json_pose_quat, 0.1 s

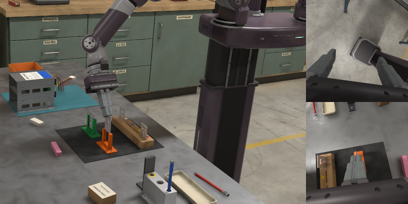R 201 -693 972, 57 5 -82, 10 -99 0, 0. L 421 24 1141, -5 -31 -95, -92 -35 16, 94. Camera 1554 -1210 1592, -83 41 -37, 42 91 8
{"right": {"position": [0.201, -0.693, 0.972], "rotation": [0.013, -0.953, -0.050, -0.300], "gripper": 0.000}, "left": {"position": [0.421, 0.024, 1.141], "rotation": [0.143, 0.818, -0.554, 0.065], "gripper": 0.094}}

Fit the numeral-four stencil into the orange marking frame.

{"right": {"position": [0.201, -0.693, 0.970]}, "left": {"rotation": [0.144, 0.817, -0.554, 0.065]}}
